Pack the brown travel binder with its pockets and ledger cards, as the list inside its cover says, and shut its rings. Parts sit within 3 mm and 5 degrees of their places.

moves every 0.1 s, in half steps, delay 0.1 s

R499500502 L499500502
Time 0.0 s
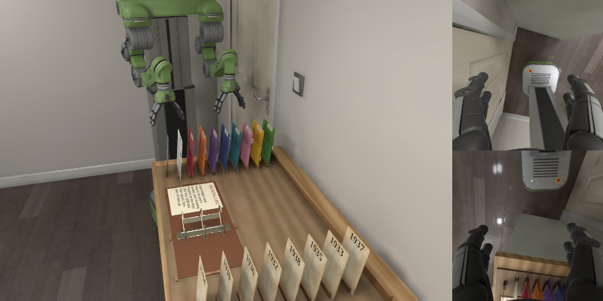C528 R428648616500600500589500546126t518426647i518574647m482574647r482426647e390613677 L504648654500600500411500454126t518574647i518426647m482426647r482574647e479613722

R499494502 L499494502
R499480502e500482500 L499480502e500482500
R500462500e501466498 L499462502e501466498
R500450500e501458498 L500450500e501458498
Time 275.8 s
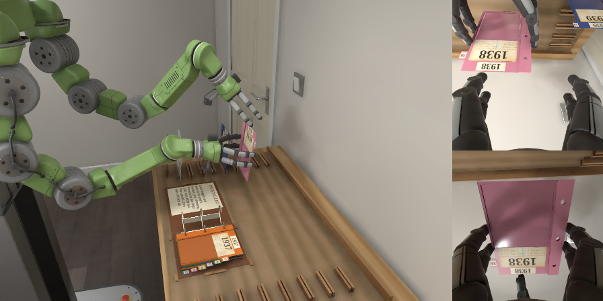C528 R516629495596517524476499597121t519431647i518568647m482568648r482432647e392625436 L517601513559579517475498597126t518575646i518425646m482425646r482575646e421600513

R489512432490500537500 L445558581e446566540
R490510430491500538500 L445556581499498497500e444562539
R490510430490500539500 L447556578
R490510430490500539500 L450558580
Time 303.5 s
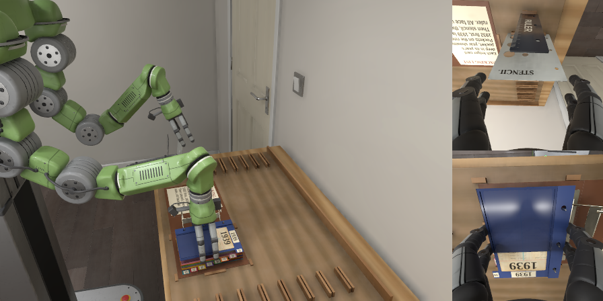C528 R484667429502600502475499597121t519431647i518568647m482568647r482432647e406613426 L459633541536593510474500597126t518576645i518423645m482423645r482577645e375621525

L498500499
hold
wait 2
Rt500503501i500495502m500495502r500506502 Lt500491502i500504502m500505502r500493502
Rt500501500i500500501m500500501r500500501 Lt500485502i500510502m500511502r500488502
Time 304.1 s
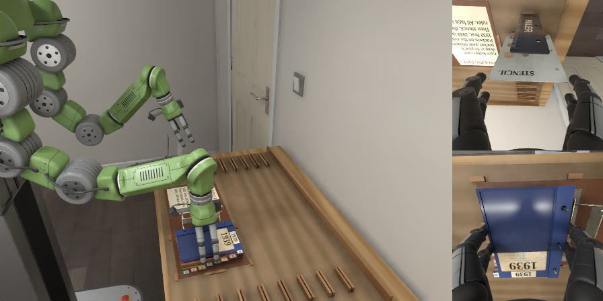C528 R484668429502600502475499597121t519431647i518568647m482568647r482432647e406613426 L459634541536593509474500597126t518576645i518423645m482424645r482577645e375621525

Rt500499500i500501500m500501500r500499500 Li500510501m500511501r500489501
Rt500498500i500501500m500501500r500499500 Lt500498500i500508501m500510500r500496500
Rt500498500i500501500m500501500r500498500 Lt500505500i500499500m500504499r500497499
Rt500497500i500502500m500502500r500497500 Lt500502501i500505502m500501500r500499500
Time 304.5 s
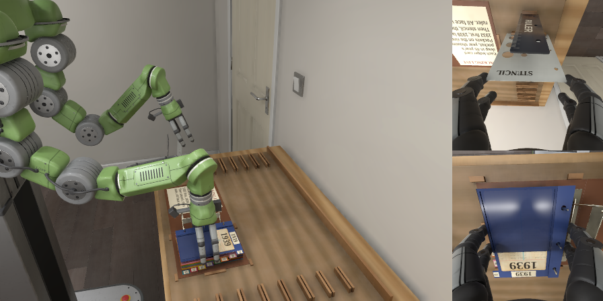C528 R484668429502600502475499597125t519429646i518570647m482571647r482430647e406613426 L459634541536593509474500597122t518567646i518430646m482437647r482565647e375621525

Rt500496499i500504499m500504499r500496499 Lt500496501i500507502m500503501r500495501
Ri500504499r500497499 Lt500496501i500509502
Lt500495501i500509502m500504501r500495501
Rt500499500
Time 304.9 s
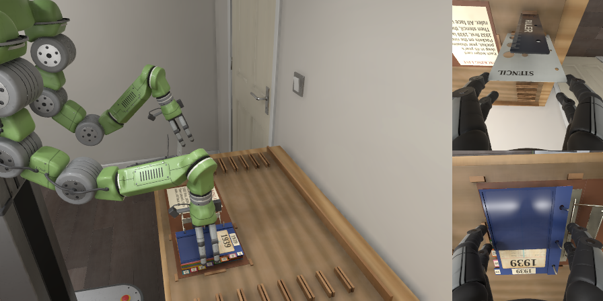C528 R484668429502600502475499597126t519425646i518574646m482574646r482426646e406613426 L459634541536593509474500597121t518569646i518432646m482440647r482561648e375621525

Rm500501500r500499500
Li500507501
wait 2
R497494501 L496498499
R497486501 L493496500
R497470501 L488492497
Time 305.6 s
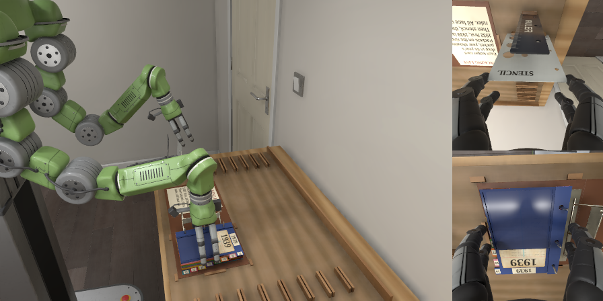C528 R484667429502600502475499597126t519424646i518575646m482575646r482425646e406613426 L458634541536593510474500597121t518569646i518432646m482441648r482559648e375621525

R499450502 L483486496
R499434502 L483486496
R497424505502500501500 L485490497
R497430505 L489494498
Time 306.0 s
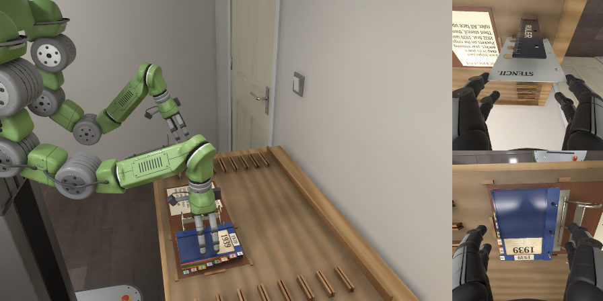C528 R484656429502600502475499597126t519424646i518575646m482575646r482425646e407609426 L456631540536593510474500597121t518569646i518432646m482441648r482559648e373620525

R497446505
R498470503 L497498501
hold
hold
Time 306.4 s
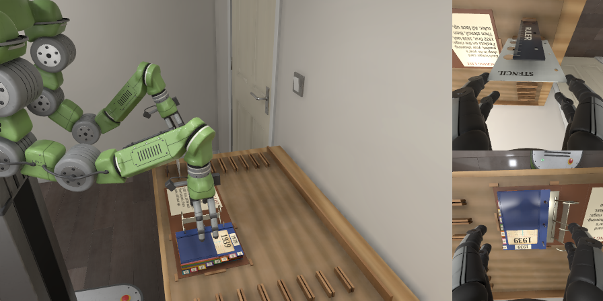C528 R484647430502600502475498597126t519424646i518575646m482575646r482425646e408604427 L455631540536593509474500597121t518569646i518432646m482441648r482559648e372620525

hold
hold
Rt500497498i500503498m500503498r500497498 L497494501
L498488499
Rt500498499 L500482493
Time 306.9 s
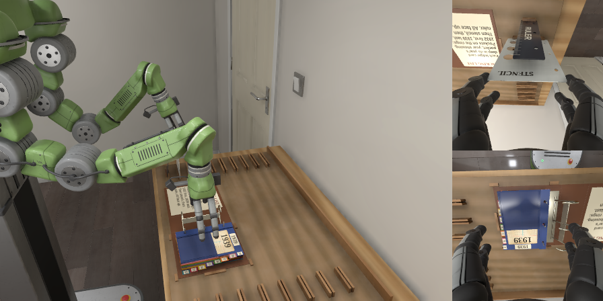C528 R484647430502600502475498597126t519423645i518576645m482577645r482424645e408603427 L455630540536593509474500597121t518569646i518432646m482441648r482559648e372620525

L503476485
L506470470e508476496
Re502508501 L509466458501500498500e507470493
L513462441
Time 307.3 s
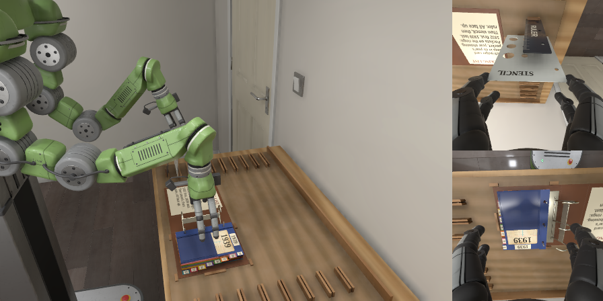C528 R484647430502600502475498597126t519422644i518578644m482578644r482422644e408603427 L456625536536593510474500597121t518569646i518432646m482441648r482559648e374617524

L518464428501500496500
L524462415
L529466408501502496500
R503496507501500496500 L536468411
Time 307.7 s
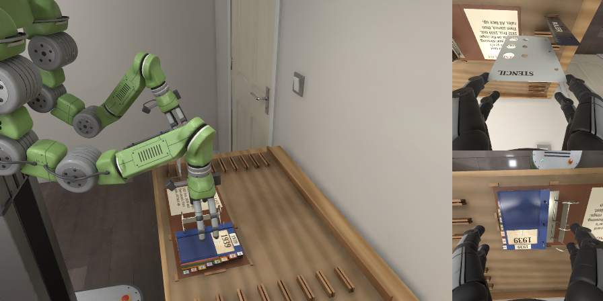C528 R484647430502600502475498597126t519422644i518578644m482578644r482422644e408604427 L461618520538592511474500597121t518569646i518432646m482441648r482559648e378611521

R510492514502500489500 L544470421499500497500
R520490528504500481500 L556472439499500497500
R531486540506500473500 L566474453
R537482549508500467500 L580474472498502496500
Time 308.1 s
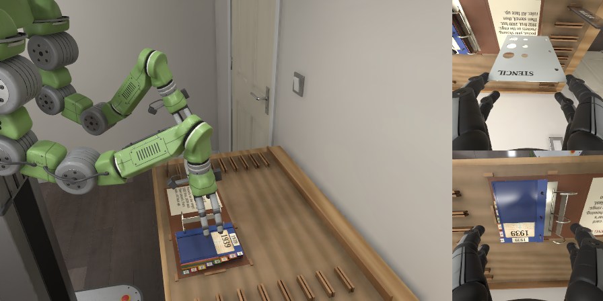C528 R488646434512599504475499597126t519422644i518578644m482578644r482422644e407606427 L472612505539591511474499597121t518569646i518432646m482441648r482559648e389606515

R542480553510500463500 L591474487
R542482553509500462500 L600476503499500497500
R542482555509500462500 L604478511
R542480555509500462500 L606478512
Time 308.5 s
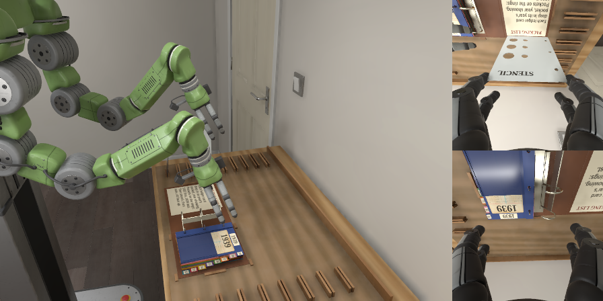C528 R498642445536593510475499597126t519422644i518578644m482578644r482422644e404611429 L491607502540591511474499597121t518569646i518432646m482441648r482559648e406600510

R542480555509498462500 L605478513
R538482555509498462500 L595478514
R532482556510500461500 L581480512
R518482558510500461500 L565484511
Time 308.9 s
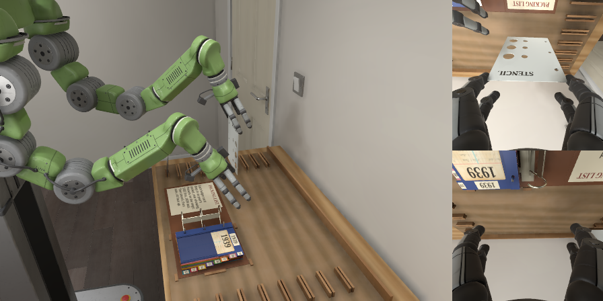C528 R507638456559579515474500597126t519422644i518578644m482578644r482422644e401616431 L513603504539591511474499597121t518569646i518432646m482441648r482558648e423590509

R507482561510500463500 L549488509
R498482564510500463500 L532492510
R494480566512500462500 L519494508i500508502
R491482566510500461500 L508496506
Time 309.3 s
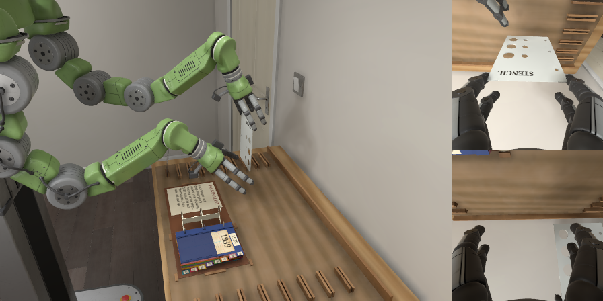C528 R510634469577560520475500597126t519422644i518578644m482578644r482422644e394621431 L522601504540591511474499597121t518569646i518432646m482441648r482559648e430583510

R491482566510500461500
R491482566512500462500
R491482566512500462500
R491482566510500461500
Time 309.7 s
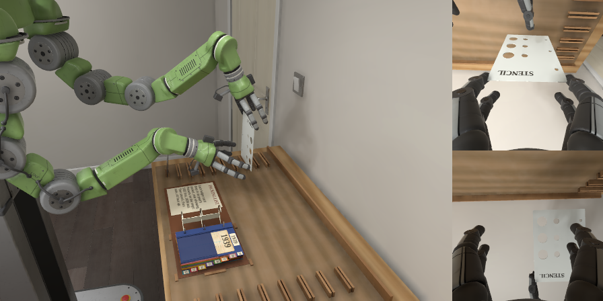C528 R509629483591536523475500597126t519422644i518578644m482578644r482422644e387625431 L523601505541591511474500597121t518569646i518432646m482441648r482559648e431582510

R492482565509500462500
R494482562509498465500
R494484554509498470500
R495488540507500476500
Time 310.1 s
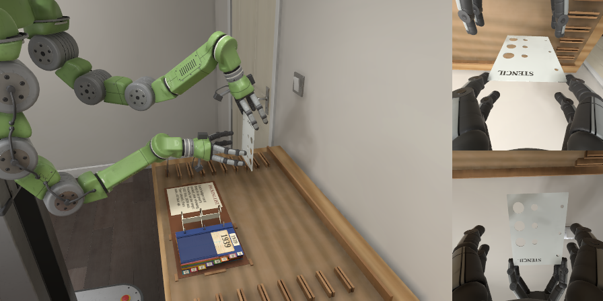C528 R508625496596510525475500597126t519422644i518578644m482578644r482422644e387628433 L523601505541591511474500597121t518569646i518432646m482441648r482559648e431582510

R495492525504500483500
R497494512
hold
hold
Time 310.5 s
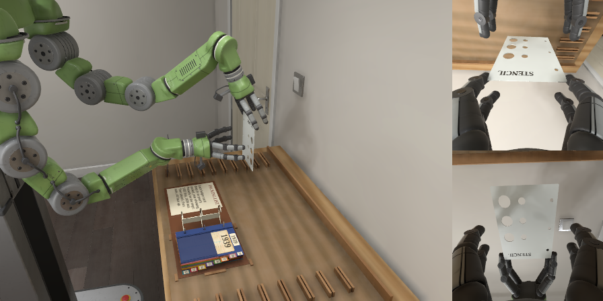C528 R508624501597500525475500597126t519422644i518578644m482578644r482422644e389629435 L523601505541591511474500597121t518569646i518432646m482441648r482559648e431582510

hold
hold
R503498502t500503501i500500501m500498501r500502501
R509498504t500505502
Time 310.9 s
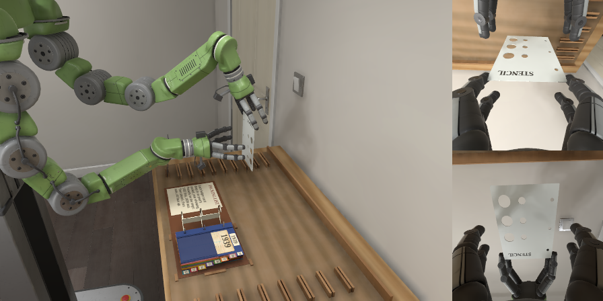C528 R508624501597500525475500597126t519422644i518578644m482578644r482422644e389629435 L523601505541591511474500597121t518569646i518432646m482441648r482559648e431582510

R521498505499500502500t500506503i500496502m500495502r500505502
R528500505498500503500t500499500i500497501m500500501r500500501
R533498505498500503500t500501501i500493503m500496502r500504502
R532498507498502503500t500498499i500499500m500500501r500500501
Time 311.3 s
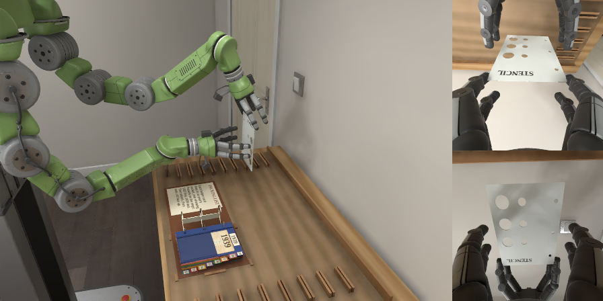C528 R513624502597502525475501597126t519426646i518575646m482576646r482424646e392629437 L523601505541591511474500597121t518569646i518432646m482441648r482559648e431582510

R524498507498502503500i500501500
R514498505m500501499r500499499
R504498501
R500498500
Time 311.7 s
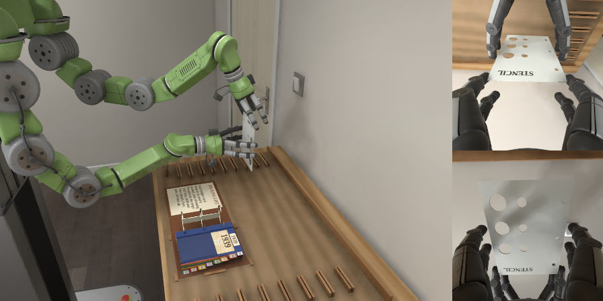C528 R518624503597504524476501597126t519425646i518576646m482575646r482425646e396627440 L523601505541591511474500597121t518569646i518432646m482441648r482559648e431582510

hold
hold
Rt500505501i500496501m500499501r500501501
Rt500507501i500490501m500493501r500507501
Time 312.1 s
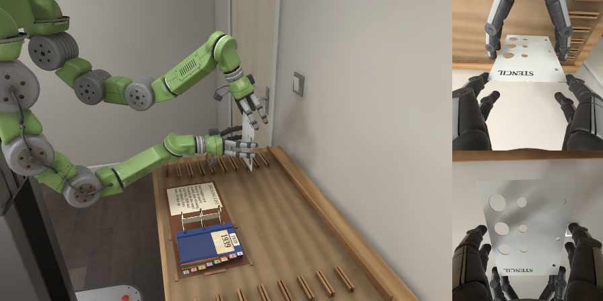C528 R518624503597504524476501597126t519425646i518576646m482575645r482425646e397627440 L523601505541591511474500597121t518569646i518432646m482441648r482559648e431582510

Rt500506501i500488501m500489501r500511501
Rt500504500i500496500m500494500r500506500
Rt500499500m500499500r500501500
Rt500503501i500493502m500495502r500507502
Rt500507503i500486504m500488504r500513504
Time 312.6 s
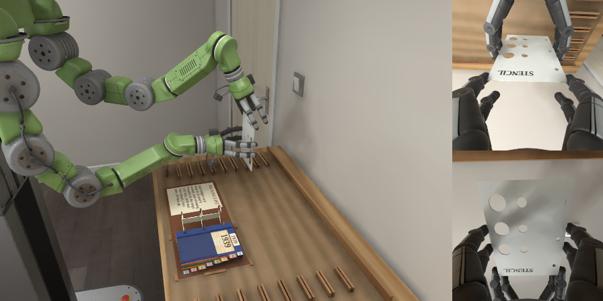C528 R518624503597504524476501597123t519430646i518568646m482569646r482430646e397627440 L523601505541591511474500597121t518569646i518432646m482441648r482559648e431582510

Ri500487503
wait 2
Lt500497501i500507502
Ri500489502m500490502 Lt500499500i500502501
Lt500501500i500499500m500499500r500501500
Lt500501500i500499500m500498500r500502500
Lt500502500i500498500m500497500r500503500
Lt500502500i500498500m500497500r500503500
Lt500504500i500495500m500492500r500508500
Lt500504500m500489499r500511499
Lt500502500i500498501m500490499r500510499
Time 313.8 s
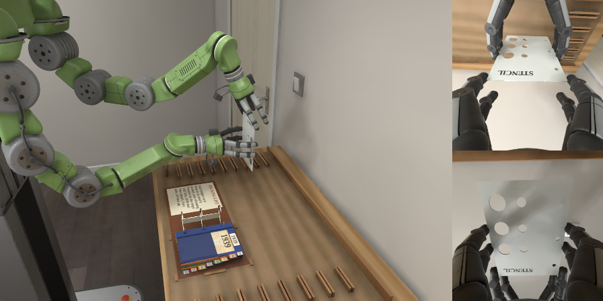C528 R518624503597504524476501597121t519430647i518567647m482567647r482431647e397627440 L523601505541591511474500597126t518573646i518427645m482436648r482564648e431582510

Lr500506499
R497500501 L497498501t500499500
R495504497 L496492502
R494512491501500503500 L495484504i500501500
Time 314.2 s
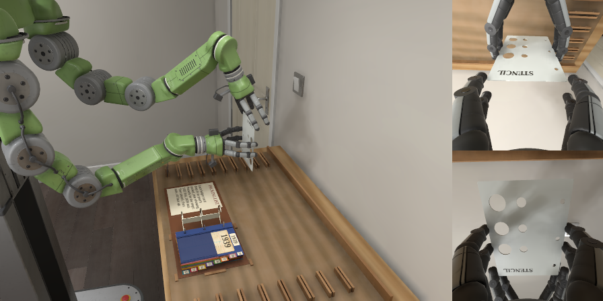C528 R518624503597504524476501597121t519430647i518567647m482567647r482431647e397627440 L523601505541591511474500597126t518575646i518425646m482426647r482574647e431582510

R493518478499500509500 L487478515
R490520464496500517500 L475474529501500498500
R487518448493500524500 L458480547501500496500
R487512438491500530500 L447488563501500496500
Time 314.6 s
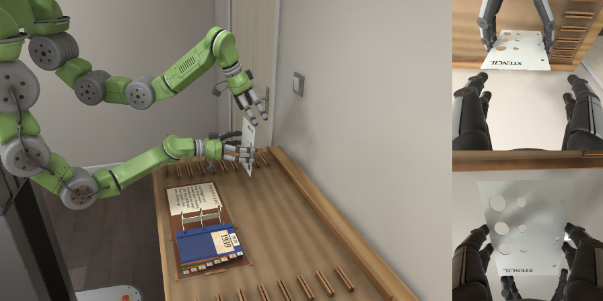C528 R517628499596510524476501597121t519430647i518567647m482567647r482431647e395627438 L521598508541590511475500597126t518575646i518426646m482426647r482574647e430582511

R487508433491500535500 L438496574502500497500
R489510432490500539500 L435500581502500497500
R487510433490500539500 L434502583501500496500
R489510432490500539500 L435504581501500496500
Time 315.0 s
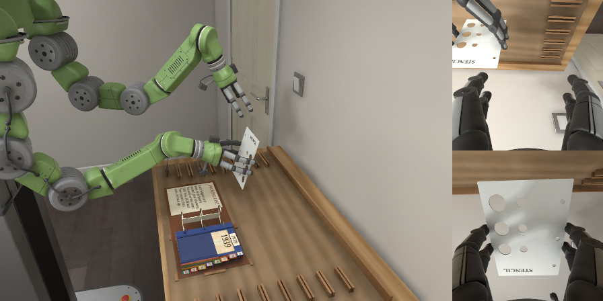C528 R515631485591534523475501597121t519430647i518567647m482567647r482431647e392624433 L510596522545589512475500597126t518575646i518426646m482426647r482574647e422590519

R489510432491500538500 L439502575502500497500
R489510432491500538500 L446502565502500497500
R489512432490500539500 L461500546
R487512431490500539500 L474502528503498499500
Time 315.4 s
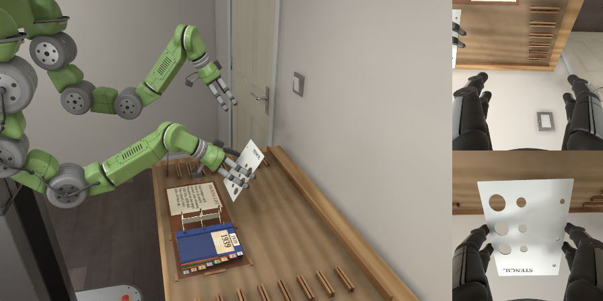C528 R512634471578559520475501597121t519430647i518567647m482567647r482431647e394620432 L498596538548587512475501597126t518575646i518426646m482426647r482574647e413596527

R481516432490500539500 L488500514
R473520433488502538500
R466524436488502538500
R460526439490502539500
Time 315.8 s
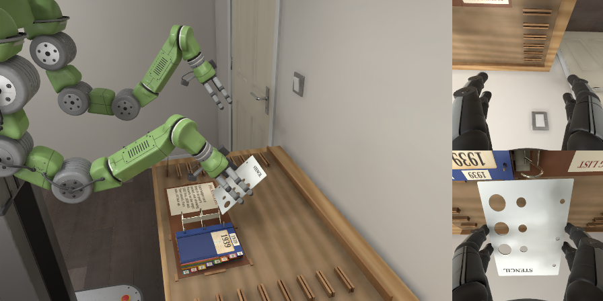C528 R508638457559579515474500597121t519430647i518567647m482567647r482431647e400615431 L495597542549586513475500597126t518575646i518426646m482426647r482574647e411598528

R457528439490500539500 L496498499
R457530439488500538500
R457530439488500538500
R457532442490502539500
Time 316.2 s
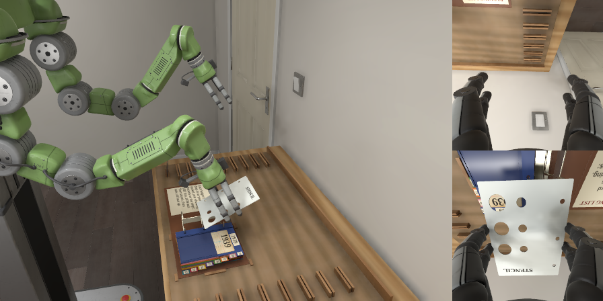C528 R499645444535593509474500597121t519430647i518567647m482567647r482431647e404611429 L495597542548586513475499597126t518575646i518426646m482426647r482574647e411598528

R460534446491502538500
R462538452491500535500
R468544466491500528500t500506501i500488503m500491502r500513503
R475544480494500520500
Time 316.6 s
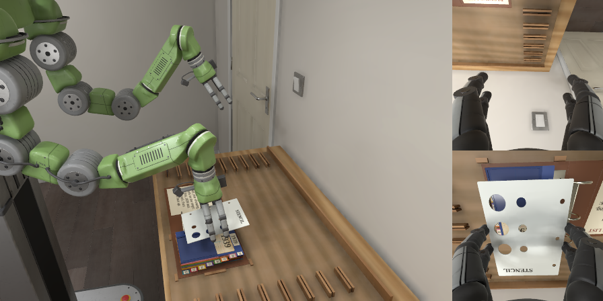C528 R490653432510599503474499597121t519430647i518567647m482567647r482431647e408607427 L495597542548587513475499597126t518575646i518426646m482426647r482574647e411598528

R483538493497500512500
R491526499498500506500
R496512499
R496504499499500502500
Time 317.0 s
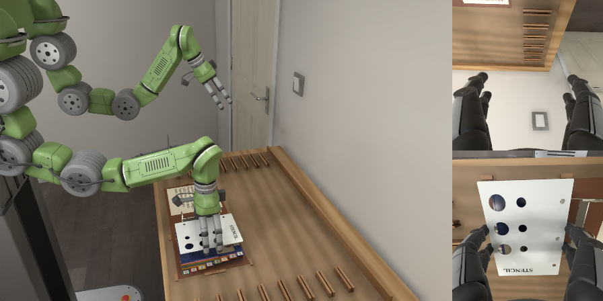C528 R486660429499600500474499597121t519430647i518567647m482567647r482431647e410608427 L495597542548587513475499597126t518575646i518426646m482426647r482574647e411598528

R497498501
hold
hold
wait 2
R499502502499500497500
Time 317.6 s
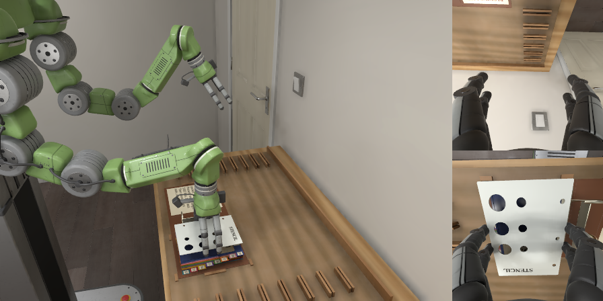C528 R486661429499600500474500597121t519430647i518567647m482567647r482431647e410608427 L495597542548587513475499597126t518575646i518426646m482426647r482574647e411598528

R499504502
R499508502
R499512502
R497516501
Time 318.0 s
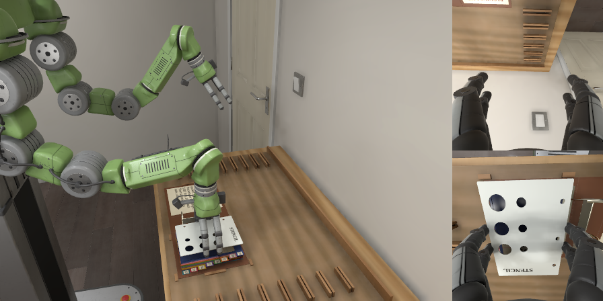C528 R487662430500600500474500597121t519430647i518567647m482567647r482431647e410609427 L495597542548587513475499597126t518575646i518426646m482426647r482574647e411598528

R497514501
R497512501
R497510501
R498506499
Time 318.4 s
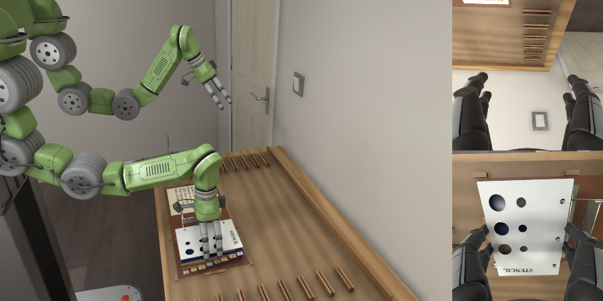C528 R486666430499600500474500597121t519430647i518567647m482567647r482431647e410610427 L495597542548587513475499597126t518575646i518426646m482426647r482574647e411598528

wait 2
R497500501
hold
Rt500504501i500491502m500493502r500510503
Rt500501501i500497501m500498501r500503501
Rt500499500i500501500m500501500r500499500
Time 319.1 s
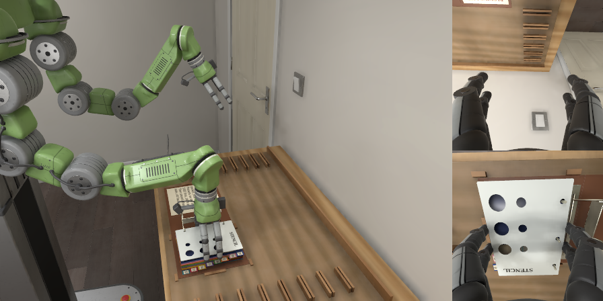C528 R486667430500600500474500597121t519430647i518567647m482568647r482431647e410610427 L495597542548587513475499597126t518575646i518426646m482426647r482574647e411598528

Rt500499500i500501500m500501500r500499500
Rt500498500i500502500m500502500r500498500
Rt500498500i500502500m500502500r500498500
Rt500496500i500505500m500505500r500496500
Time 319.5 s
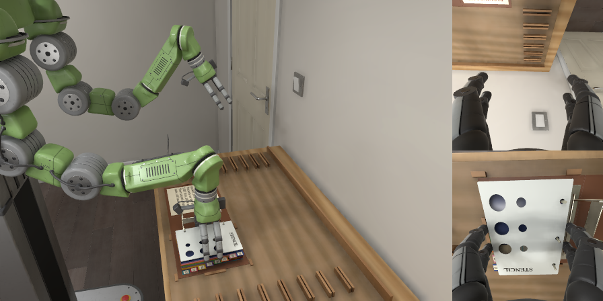C528 R486667430500600500474500597126t519428647i518570647m482570647r482428646e409610427 L495597542548587513475499597126t518575646i518426646m482426647r482574647e411598528

Ri500505500
hold
Ri500501500m500501500
R497496501
R497490501
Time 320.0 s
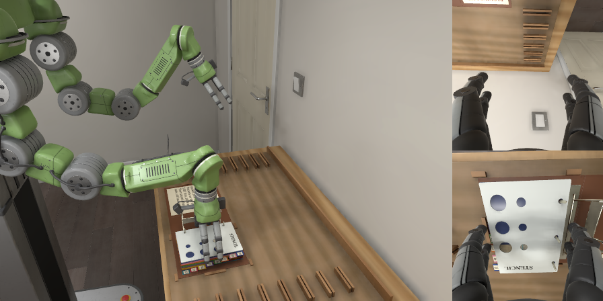C528 R486667430500600500474500597126t519424647i518575646m482575647r482424646e409610427 L495597542548587513475499597126t518575646i518426646m482426647r482574647e411598528

R499480502
R499462502
R497444501
R496432502
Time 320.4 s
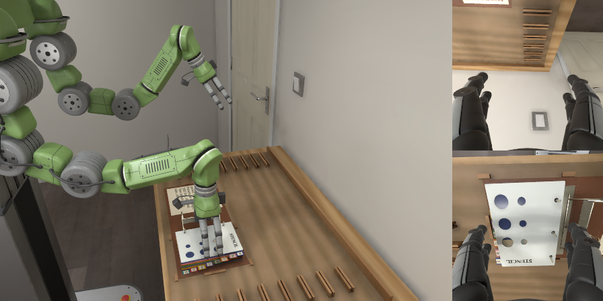C528 R487661430500600500474500597126t519424647i518575646m482575647r482424646e410609427 L495597542548587513475499597126t518575646i518426646m482426647r482574647e411598528

R497430505
R498440506
R497460505
R496480502
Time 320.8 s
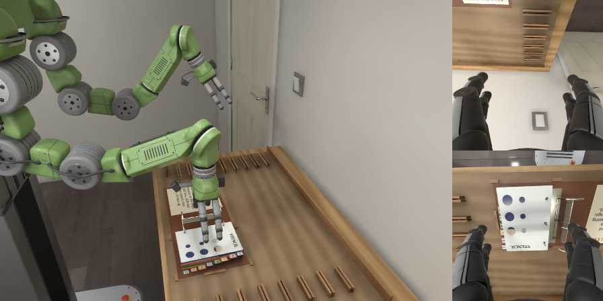C528 R486648431500600500474500597126t519424647i518575646m482575647r482424646e411603427 L495597542548587513475499597126t518575646i518426646m482426647r482574647e411598528

hold
hold
hold
R495498514501502496500t500505500i500496500m500496500r500504500
R492496529502502489500t500510500i500491500m500490500r500510500e481520506 Le502498501
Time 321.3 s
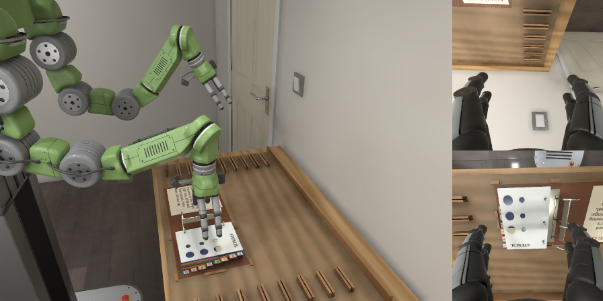C528 R486647431500600500474500597126t519424647i518575646m482575647r482424646e411601427 L495597542548587513475499597126t518575646i518426646m482426647r482574647e411598528

R486494553505500479500t500512500i500488500m500488500r500512500
R481492574506500473500t500510500i500489500m500489500r500512500
R478490589510500468500t500508500i500489500m500489500r500512500
R475492597512500465500t500506500i500489500m500489500r500512500
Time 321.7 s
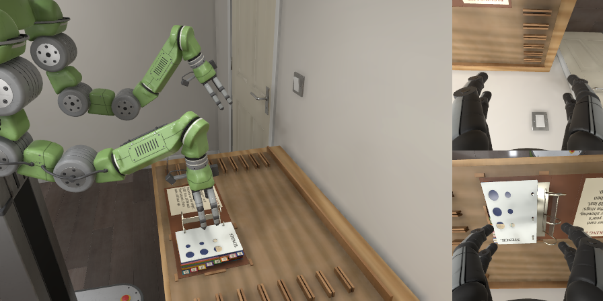C528 R485646441513599502475501597109t519437647i518562647m482562647r482438647e403606429 L495597542548587513475499597126t518575646i518426646m482426647r482574647e411597528

R471494596510500463500t500505500i500489500m500489500r500512500
R466496596510500463500t500506500i500489500m500489500r500512500
R460498591510498463500t500507500i500489500m500489500r500512500
R453500587512498462500t500508500i500490500m500490500r500505500
